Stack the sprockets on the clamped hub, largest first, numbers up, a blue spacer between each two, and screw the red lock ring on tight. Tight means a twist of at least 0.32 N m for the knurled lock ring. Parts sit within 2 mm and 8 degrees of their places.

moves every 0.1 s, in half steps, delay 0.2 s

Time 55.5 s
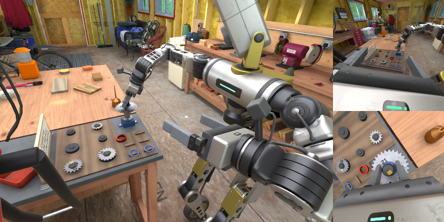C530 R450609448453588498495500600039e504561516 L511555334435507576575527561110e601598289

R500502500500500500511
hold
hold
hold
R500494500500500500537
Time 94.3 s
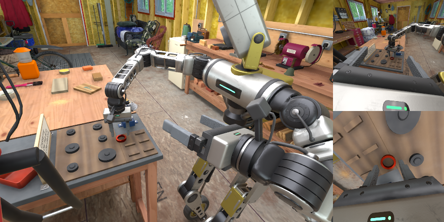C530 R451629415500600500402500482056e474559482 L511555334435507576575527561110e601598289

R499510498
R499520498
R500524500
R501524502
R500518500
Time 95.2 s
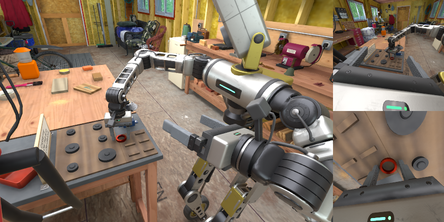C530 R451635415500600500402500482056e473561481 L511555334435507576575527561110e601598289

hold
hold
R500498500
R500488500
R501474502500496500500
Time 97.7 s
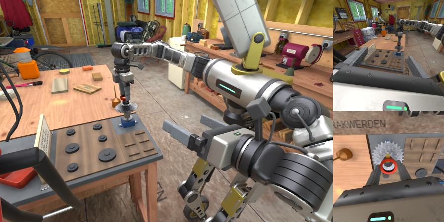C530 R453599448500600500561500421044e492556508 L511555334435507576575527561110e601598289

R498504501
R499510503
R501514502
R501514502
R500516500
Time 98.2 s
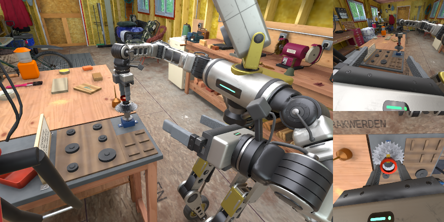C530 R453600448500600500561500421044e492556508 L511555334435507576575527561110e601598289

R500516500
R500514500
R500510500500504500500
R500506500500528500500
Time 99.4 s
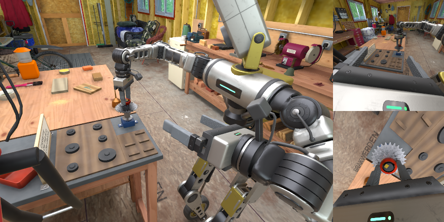C530 R453605448500600500464500407044e493557508 L511555334435507576575527561110e601598289

R499502503500616500500e503494501
R499502503500616500500
R499502503500618500500
R500502504502618499500
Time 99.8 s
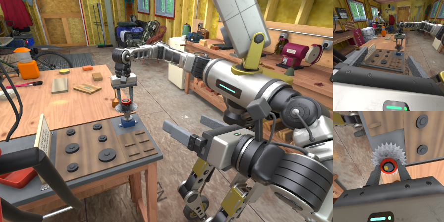C530 R453605448500600500406500466044e493557508 L511555334435507576575527561110e601598289

R500502504502616499500
R502502503500616500500
R502502503500618500500
R502502503502618499500e502492499
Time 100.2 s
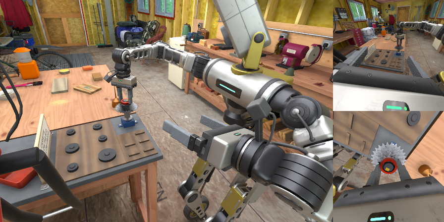C530 R453605448500600500413500549044e493557508 L511555334435507576575527561110e601598289

R502502503499616498500
R504502503499616498500
R503502501499616498500
R503502501499616498500
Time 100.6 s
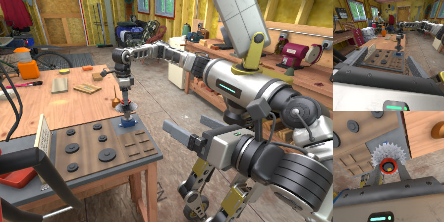C530 R453605448500600500470500596044e493556508 L511555334435507576575527561110e601598289

R503502501499618498500
R503502501499618498500
R503502501499616498500
R502502499499616498500
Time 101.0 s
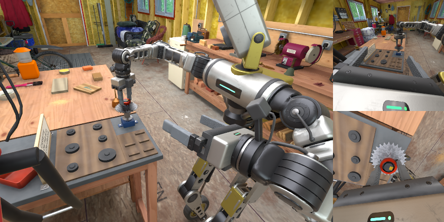C530 R453605448500600500562500579044e493557508 L511555334435507576575527561110e601598289

R502502499498614501500e503496501
R502502499498598501500
R502502499498576501500
R500502500498542501500
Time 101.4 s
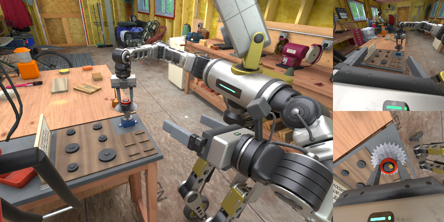C530 R453605449500600500600500505044e493556508 L511555334435507576575527561110e601598289

R500502500498514501500
hold
hold
R499502498498500501510
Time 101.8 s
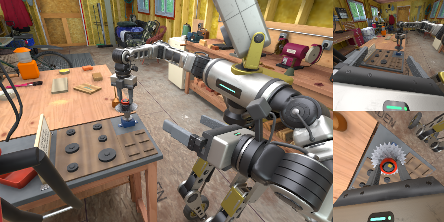C530 R453605449500600500595500470044e493556508 L511555334435507576575527561110e601598289

R499502498500500500509
hold
hold
R500498500498484501500
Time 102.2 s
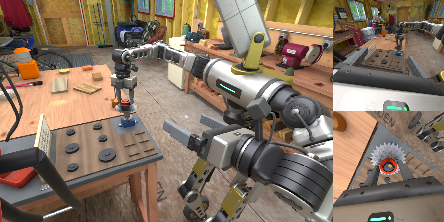C530 R453605448500600500595500469053e493556508 L511555334435507576575527561110e601598289

R500498500498456501500
R500498500500426500500
R500498500500400500500
R500500500500386500500
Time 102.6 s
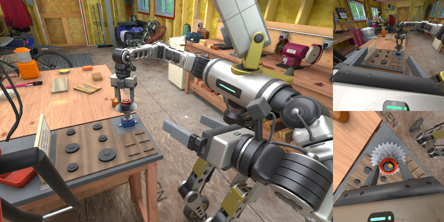C530 R453605448500600500600500491053e493557508 L511555334435507576575527561110e601598289

R500500500500382500500e504494503
R500500500500382500500
R500498500500382500500
R501500502500382500500
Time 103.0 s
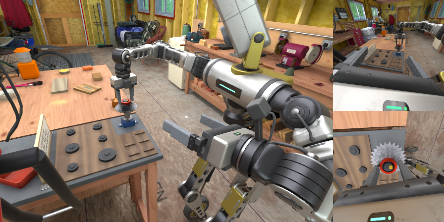C530 R453605448500600500574500567053e493556508 L511555334435507576575527561110e601598289

R500500500500382500500
R500500500500380500500
R500500500500380500500
R500500500498382501500
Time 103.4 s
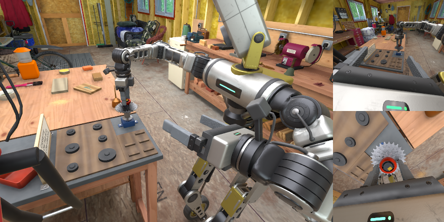C530 R453605449500600500508500600053e493557508 L511555334435507576575527561110e601598289

R500502500500382500500e503494501
R500500500500382500500
R500498500500382500500
R500500500500382500500
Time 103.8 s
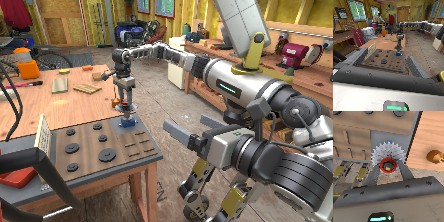C530 R453605449500600500421500561053e493557508 L511555334435507576575527561110e601598289

R500500500500382500500
R500502500500380500500
R500500500500380500500
R500500500500382500500
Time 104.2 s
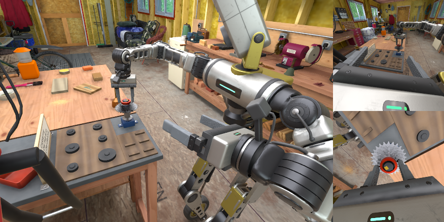C530 R453605448500600500402500479053e493557508 L511555334435507576575527561110e601598289

R500500500500382500500e503494501
R500500500500382500500
R500498500500382500500
R500502500500382500500
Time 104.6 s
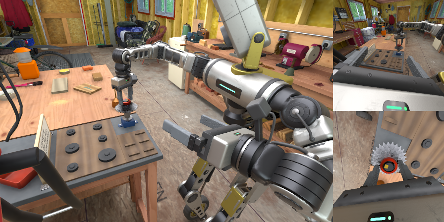C530 R453605449500600500453500412053e493557508 L511555334435507576575527561110e601598289

R500500500500382500500
R500500500500392500500
R500500500500410500500
R498500501500440500500
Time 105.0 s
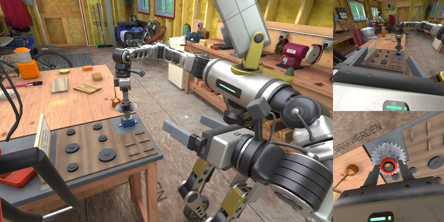C530 R453605448500600500537500407053e493557508 L511555334435507576575527561110e601598289

R500500500500472500500
R500500500500492500479
hold
hold
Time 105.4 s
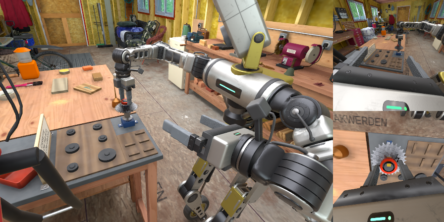C530 R453605448500600500568500426053e493557508 L511555334435507576575527561110e601598289

hold
R500500500500516500500
R500500500500544500500
R500500500500574500500e503494501
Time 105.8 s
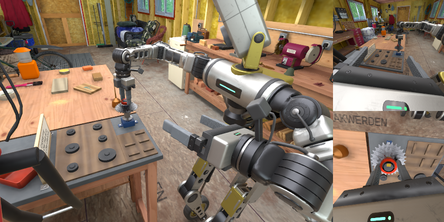C530 R453605448500600500567500426044e493557508 L511555334435507576575527561110e601598289

R500500500500600500500
R498500501500614500500
R498500501500618500500
R498500501500618500500
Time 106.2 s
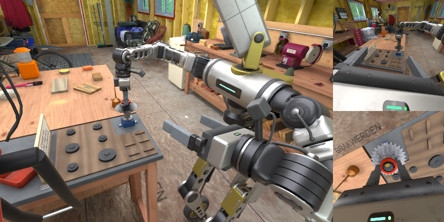C530 R453605448500600500514500401044e493557508 L511555334435507576575527561110e601598289

R498500501500618500500
R499500503500618500500
R499500503500620500500e503494501
R499500503499620498500
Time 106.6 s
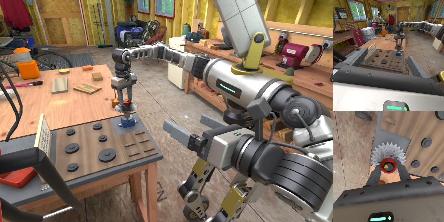C530 R453605448499600500433500426044e493557508 L511555334435507576575527561110e601598289

R499500503499620498500
R501500502500618500500
R501500502500618500500
R501500502500620500500
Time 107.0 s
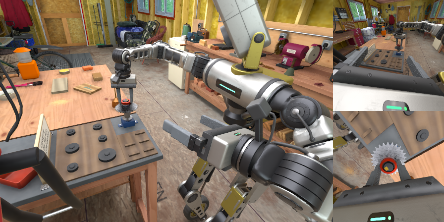C530 R453605448500600500400500504044e493557508 L511555334435507576575527561110e601598289

R501500502500620500500
R501500502499618498500e503494501
R501500502500618500500
R501500502500618500500
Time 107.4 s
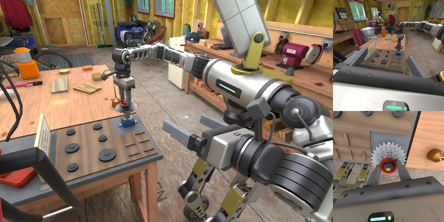C530 R453605448500600500439500579044e493557508 L511555334435507576575527561110e601598289

R501500502500618500500
R503500501500620500500
R503500501500620500500
R503500501500618500500
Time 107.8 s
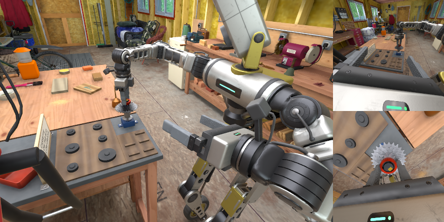C530 R453605448500600500521500598044e493557508 L511555334435507576575527561110e601598289

R503500501500618500500e503496501
R502500499500618500500
R500500500500618500500
R500500500500608500500
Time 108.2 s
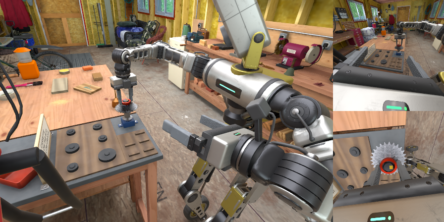C530 R453605448500600500583500556044e493557508 L511555334435507576575527561110e601598289

R500500500500590500500
R500500500500562500500
R500500500500528500500
hold
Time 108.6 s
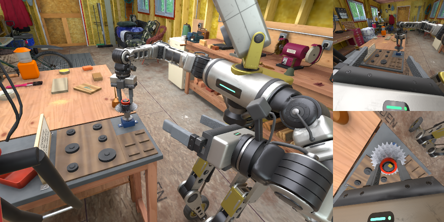C530 R453605448500600500598500482044e493557508 L511555334435507576575527561110e601598289

hold
R500500500500500500510
R500500500500500500509
hold
hold
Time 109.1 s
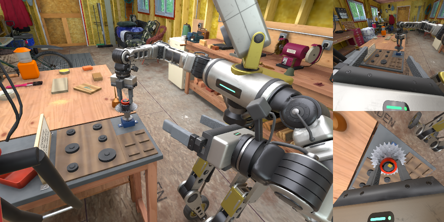C530 R453605448500600500595500470044e493557508 L511555334435507576575527561110e601598289

R500500500500494500500
R500500500500470500500
R500500500500442500500
R500500500500414500500e503494501
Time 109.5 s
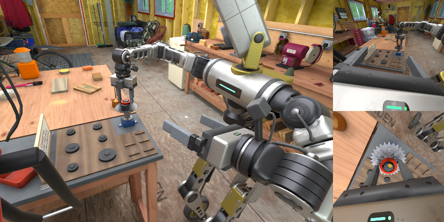C530 R453605448500600500596500471053e493557508 L511555334435507576575527561110e601598289

R500502500500392500500
R500500500498384501500
R500500500500382500500
R500500500500382500500
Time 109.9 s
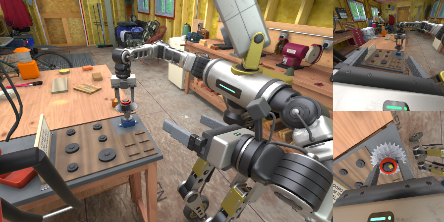C530 R453605448500600500596500529053e493556508 L511555334435507576575527561110e601598289

R500500500500380500500
R500500500500382500500
R500500500500382500500e503492501
R500500500500382500500
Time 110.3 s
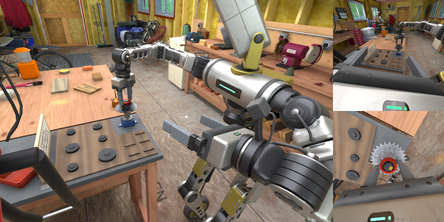C530 R453605448501600500539500592053e493557508 L511555334435507576575527561110e601598289

R500498500498382501500
R500500500500380500500
R500500500500380500500
R500502500500382500500
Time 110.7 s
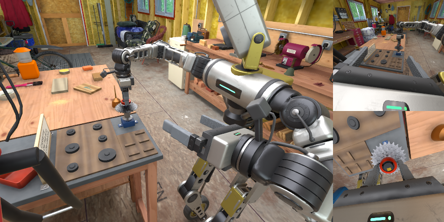C530 R453605448500600500455500589053e493556508 L511555334435507576575527561110e601598289

R500500500500382500500
R500500500500382500500
R500500500500382500500
R500500500500382500500e504494503
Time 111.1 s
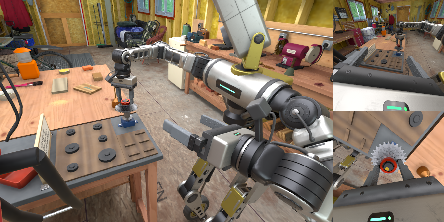C530 R453605449500600500403500523053e493557508 L511555334435507576575527561110e601598289

R500500500500382500500
R500500500500382500500
R500500500500380500500
R500500500500380500500
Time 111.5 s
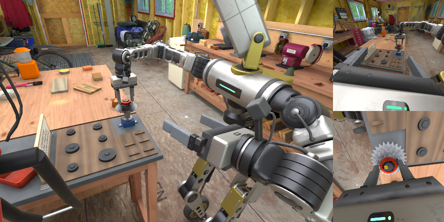C530 R453605448500600500420500440053e493556508 L511555334435507576575527561110e601598289

R500500500500382500500
R500500500500382500500
R500500500500384500500
R500500500500402500500e503494501
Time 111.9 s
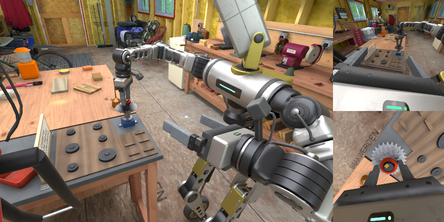C530 R453605448500600500484500401053e493557508 L511555334435507576575527561110e601598289

R500500500500424500500
R500498500500456500500
R500500500502484499479
hold
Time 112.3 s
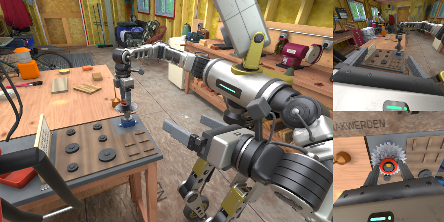C530 R453605448500600500562500421053e493557509 L511555334435507576575527561110e601598289

hold
hold
R500500500500506500500
R500500500500530500500
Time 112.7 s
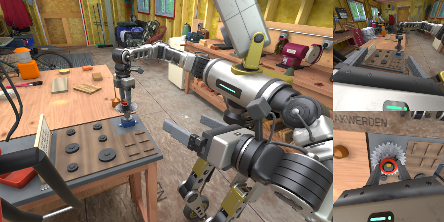C530 R453605448500600500567500426044e493557508 L511555334435507576575527561110e601598289

R500500500500558500500
R500500500500586500500
R498502501500608500500
R498502501500618500500
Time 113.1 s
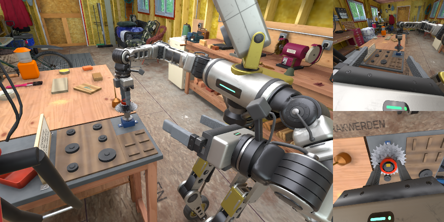C530 R453605448500600500550500413044e493557508 L511555334435507576575527561110e601598289

R498502501500618500500
R498502501500618500500
R499502503500618500500e501494497
R499502503500618500500
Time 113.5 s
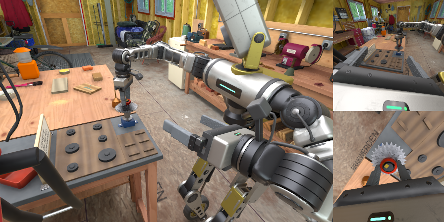C530 R453605448500600500470500404044e493557508 L511555334435507576575527561110e601598289

R499502503500620500500
R499502503500620500500
R499502503500618500500
R499502503500618500500
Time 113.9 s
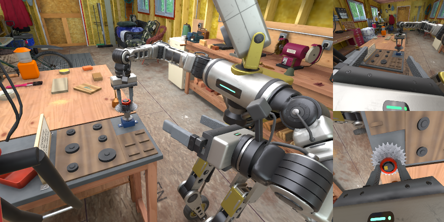C530 R453605448500600500413500451044e493557508 L511555334435507576575527561110e601598289

R501502502500620500500
R501502502500620500500e503494501
R501502502500618500500
R501502502499618498500
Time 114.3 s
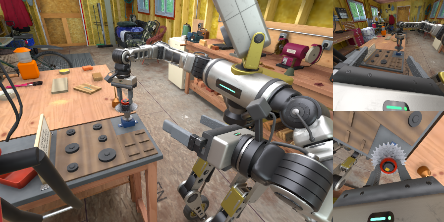C530 R453605448500600500411500546044e493557508 L511555334435507576575527561110e601598289

R501502502499618498500
R501502502499618498500
R503502501499618498500
R503502501500620500500
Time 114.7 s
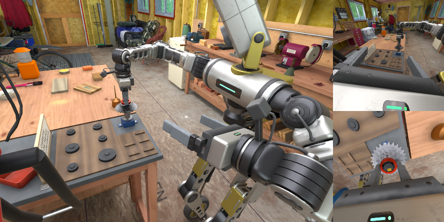C530 R453605448500600500478500598044e493557508 L511555334435507576575527561110e601598289

R503502501500620500500e503494501
R503502501500618500500
R503502501500618500500
R502502499500618500500
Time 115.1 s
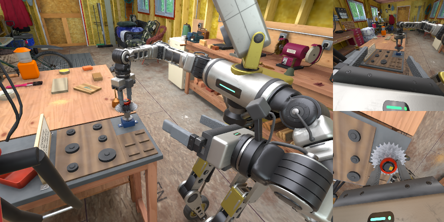C530 R453605448500600500552500586044e493556508 L511555334435507576575527561110e601598289

R502502499498616501500
R500502500498600501500
R500502500500576500500
R500502500500544500500
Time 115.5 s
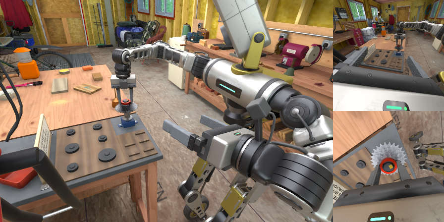C530 R453605448500600500600500505044e493557508 L511555334435507576575527561110e601598289

hold
hold
hold
R500502500500500500510
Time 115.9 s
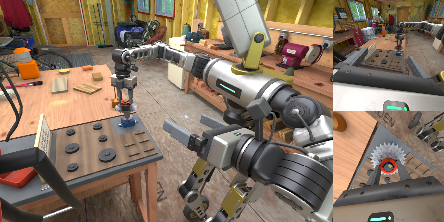C530 R453605448500600500595500469044e493557508 L511555334435507576575527561110e601598289

R500502500500500500509
hold
hold
R500500500498484501500
